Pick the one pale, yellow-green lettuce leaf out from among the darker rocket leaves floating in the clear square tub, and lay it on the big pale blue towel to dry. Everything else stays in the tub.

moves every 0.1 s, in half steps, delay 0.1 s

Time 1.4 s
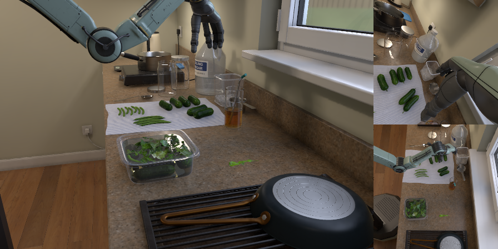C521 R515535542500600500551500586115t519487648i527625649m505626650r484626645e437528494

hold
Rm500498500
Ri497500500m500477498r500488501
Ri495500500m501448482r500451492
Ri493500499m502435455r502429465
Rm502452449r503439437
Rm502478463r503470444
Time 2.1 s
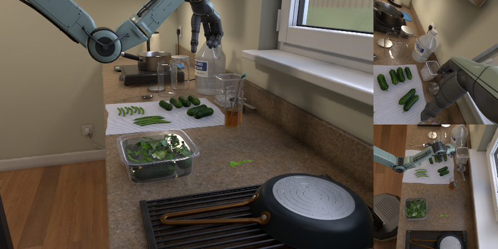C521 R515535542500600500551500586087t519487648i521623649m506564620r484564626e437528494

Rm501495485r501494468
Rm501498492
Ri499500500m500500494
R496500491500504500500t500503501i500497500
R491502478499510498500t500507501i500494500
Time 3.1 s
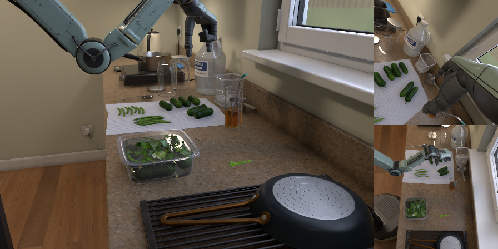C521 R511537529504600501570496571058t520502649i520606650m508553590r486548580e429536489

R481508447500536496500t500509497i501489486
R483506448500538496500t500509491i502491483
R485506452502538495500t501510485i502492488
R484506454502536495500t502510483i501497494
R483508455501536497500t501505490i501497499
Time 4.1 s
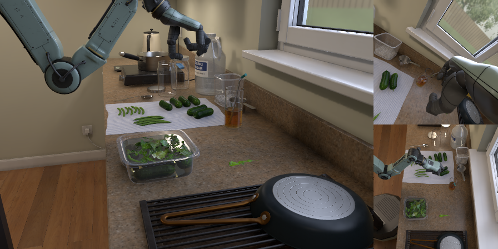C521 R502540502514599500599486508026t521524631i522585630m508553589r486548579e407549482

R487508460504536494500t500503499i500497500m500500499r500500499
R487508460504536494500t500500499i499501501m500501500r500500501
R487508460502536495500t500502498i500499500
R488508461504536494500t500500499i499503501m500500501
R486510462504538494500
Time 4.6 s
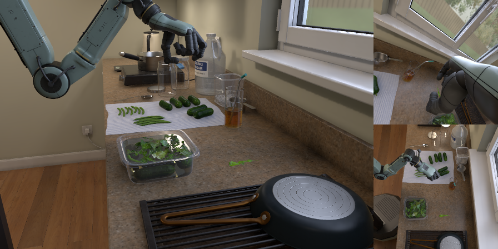C521 R499542491520598498594481473024t522526628i522585630m508553589r486548580e399552481

R486512462504538494500
R486510462504536494500
R485510461504536494500
R488512461504536494500
R488514461506536495500
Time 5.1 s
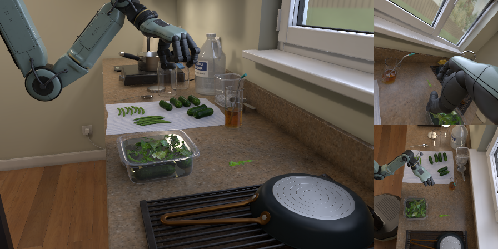C521 R495545480525597496578477441025t522526628i522587631m508553590r486548580e393554480

R486514462506536495500
R486514462505536493500
R488516461505536493500
R487516460505536493500
R486518462504536494500
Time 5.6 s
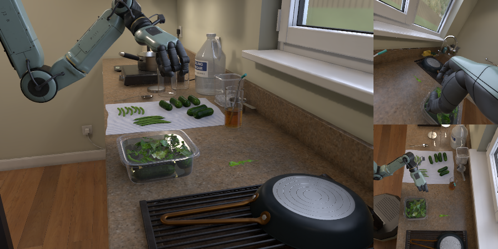C521 R492549469529595493551478417025t522526628i522587631m508553590r486548580e390555480

R486520462505536493500
R486520462505536493500
R488522461505536493500
R488524461507536492500
R487526460507536492500
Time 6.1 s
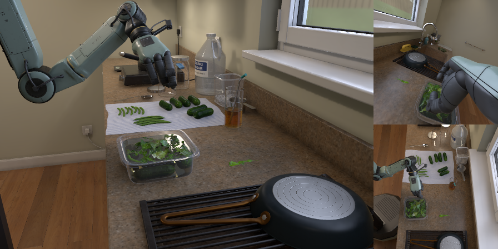C521 R488555458533594488518481404025t522526628i522587631m508553590r486548580e389555479

R485526461505536493500
R485528461505536493500
R486530458506536490500
R485534456506536490500
R485538456507536492500
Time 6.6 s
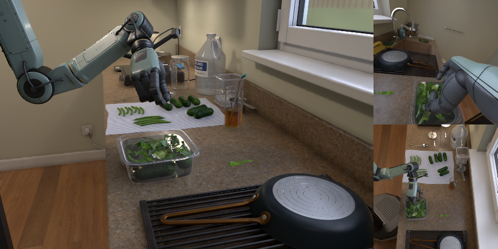C521 R485563446536592482483488402025t522526628i522587631m508553590r486548580e389555477

R485542456505532493500
R486542458504528494500
R486538462503520496500
R490530471502512499500
R494520483
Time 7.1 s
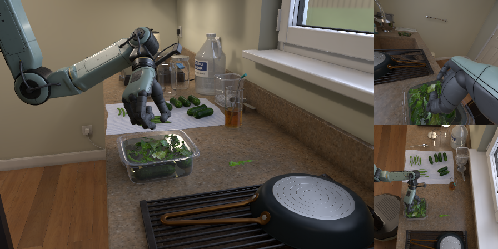C521 R481574435536590477458494409025t522526628i522587631m508553590r486548580e389555475

hold
hold
R500500500
hold
hold
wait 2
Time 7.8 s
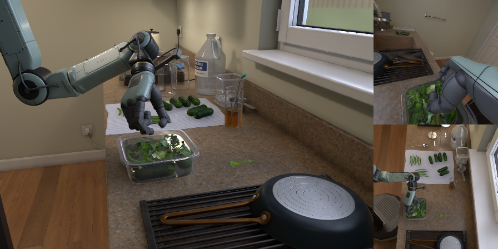C521 R481575433536591477457494410025t522526628i522587631m508553590r486548580e388555474

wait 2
R501510488
R500524478500498500500
R498538474500496500500
R498546479500496500500
R499540489
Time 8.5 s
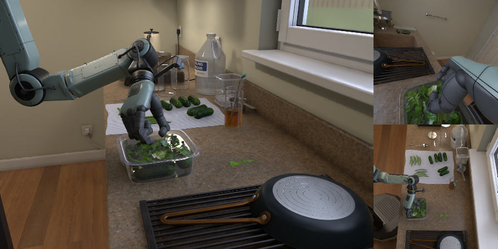C521 R481582429536591478459494409025t522526628i522587631m508553590r486548580e387556474

R500528496
R500522500
R500518500
R500510500
hold
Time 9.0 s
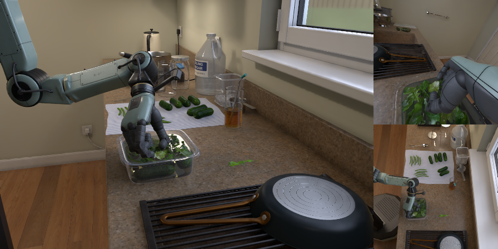C521 R481589428536591478459493409025t522526628i522587631m508553590r486548580e384556473

hold
hold
hold
Ri500499500
Rt501503501i501496500
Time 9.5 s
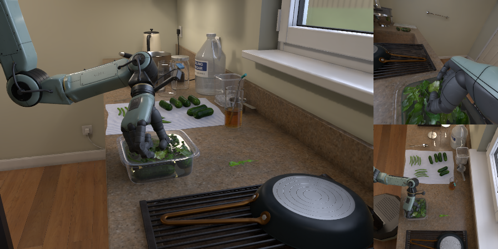C521 R481589428536591478459493409025t522526628i522587631m508553590r486548580e384556473

Rt501504501i501495500
Ri501495499
Rt500503500i501495500
Ri500495500
Rt499502499i500495500
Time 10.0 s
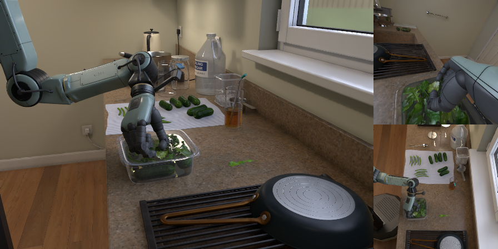C521 R481589428536591478459494409018t523530629i523581631m508553590r486548580e384556473

Rt500500499i500499499m500500499r500500499
Rm500500497r500500497
R500494500m500500496r500500496
R500486500t500503499i500497499m500500496
R499474503499498498500m500500496r500501497
